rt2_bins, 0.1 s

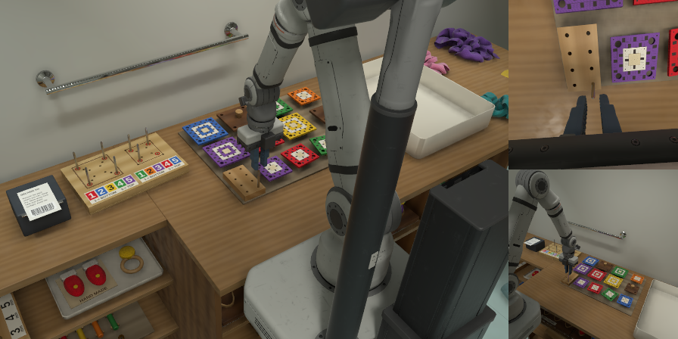R 465 -45 112, 0 0 -100, 0 -100 0, 17. Base. Camera -419 578 994, 63 -43 -64, -55 -83 2

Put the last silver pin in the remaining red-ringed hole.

0 128 128 122 128 128 128 215 128 128 128
